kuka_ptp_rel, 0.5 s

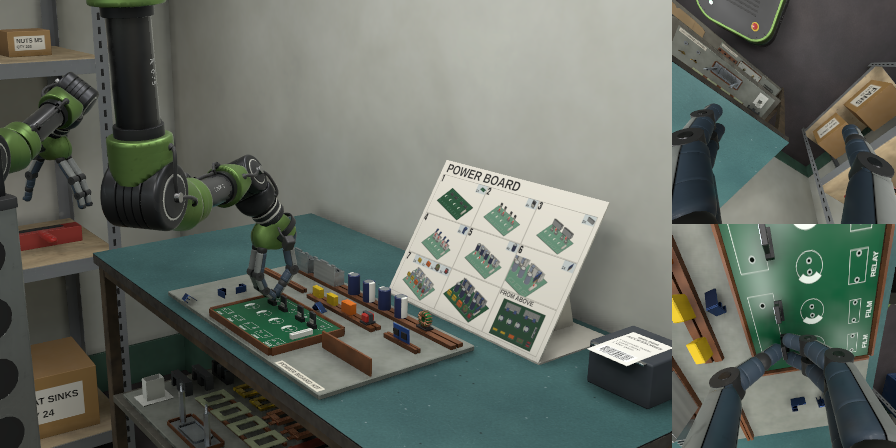R joints -23 -4 92 -28 -61 -131, 459 -106 51, -5 0 -100, -95 31 5, 0, tips 0 -9 145, 12 7 147, -12 8 147. L joints 25 -12 120 -41 -100 -105, 324 412 175, 0 0 -100, -35 94 0, 126, tips 0 75 145, 12 -74 147, -12 -74 147. Torso joints 786. Base. Camera -685 -1256 654, 73 63 -28, 65 -76 0

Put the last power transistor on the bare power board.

R: PTP_REL {A1 0.01, A2 0.00, A3 0.06, A4 0.01, A5 -0.03, A6 -0.03}
R: GRIP(7.0)
R: SET_thumb({thumb_x 0.0, thumb_y -10.7, thumb_z 2.8})
R: SET_index({index_x 0.0, index_y 11.2, index_z 3.1})
R: SET_middle({middle_x 0.0, middle_y 9.6, middle_z 2.0})
